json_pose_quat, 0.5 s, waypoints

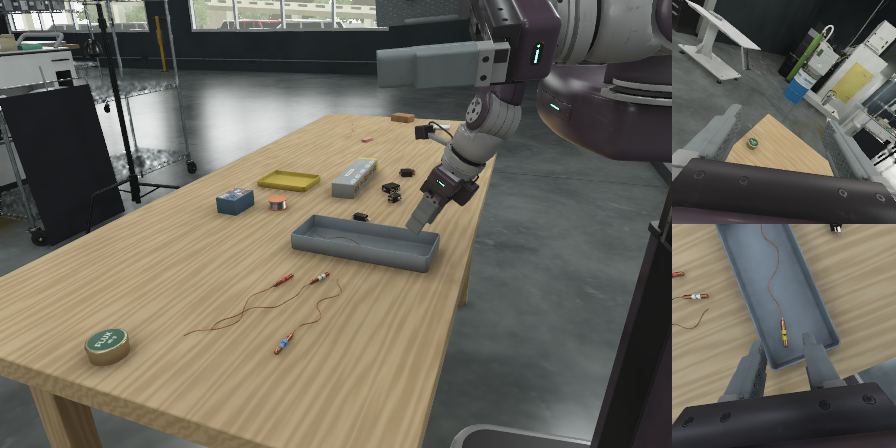R 335 38 92, 43 -20 -88, -39 -92 2, 44. L 361 401 414, 99 12 -7, 14 -90 41, 94. Base. Camera 315 827 431, 20 -89 -41, -98 -21 -2
{"right": {"position": [0.335, 0.038, 0.092], "rotation": [0.057, 0.950, -0.193, 0.240], "gripper": 0.044}, "left": {"position": [0.361, 0.401, 0.414], "rotation": [0.100, 0.705, 0.196, 0.674], "gripper": 0.094}, "base": [0.000, 0.000, 0.000]}

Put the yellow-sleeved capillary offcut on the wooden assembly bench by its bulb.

{"right": {"position": [0.334, 0.039, 0.090], "rotation": [0.055, 0.947, -0.206, 0.241]}, "left": {"position": [0.361, 0.400, 0.414], "rotation": [0.100, 0.705, 0.195, 0.674]}, "base": [0.000, 0.000, 0.001]}
